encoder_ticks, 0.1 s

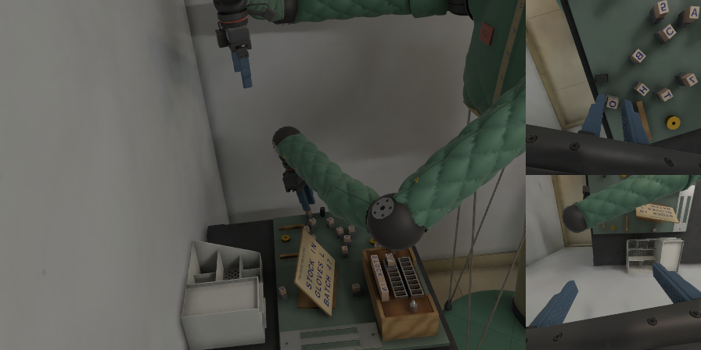R joints 85 38 -67 106 -89 110 -113, 746 -132 528, 0 0 -100, 0 100 0, 110. L joints 56 6 -85 89 64 -99 41, 602 -202 67, -16 14 -98, 66 75 0, 25. Torso joints 786. Camera 904 1076 961, -12 -85 -51, -97 21 -13
3013,2479,1283,3254,1034,3298,767,110,2685,2113,1077,3057,2773,919,2515,25,786

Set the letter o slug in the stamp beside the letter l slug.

3013,2479,1283,3254,1034,3298,766,110,2685,2109,1075,3047,2772,922,2505,25,786
